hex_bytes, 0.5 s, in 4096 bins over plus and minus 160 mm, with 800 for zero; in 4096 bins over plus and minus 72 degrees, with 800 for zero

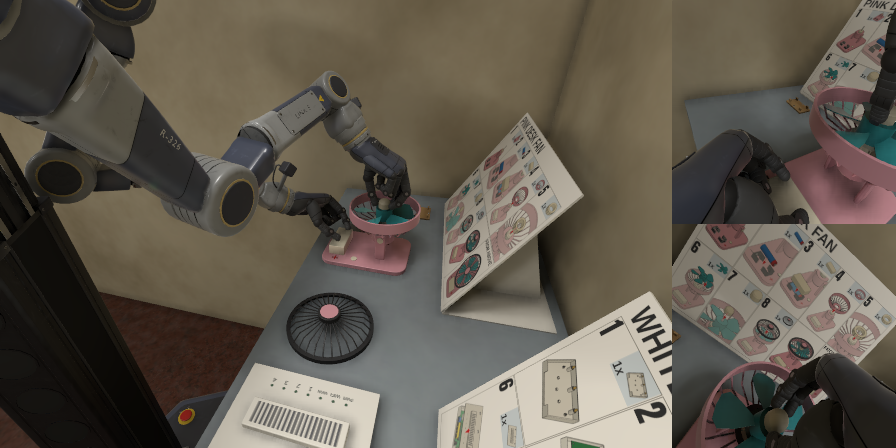R 91 346 632, 0 100 0, 96 0 -28, 20, tips 13 27 124, 24 63 126, 6 63 125, -10 43 56, -22 42 51. L -3 444 671, 62 70 -36, -52 2 -85, 20, tips 19 -23 124, 17 -71 125, 6 -44 73, -9 -40 64, -21 -40 58. Base. Camera 490, -2 54 84, 100 3 0

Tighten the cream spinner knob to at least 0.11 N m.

80B7FD808807800275AEF80E7D78028018468008008478018047DA8678047EC842803803802800800800C0A800800800800800800800800800800800800800800800800800800
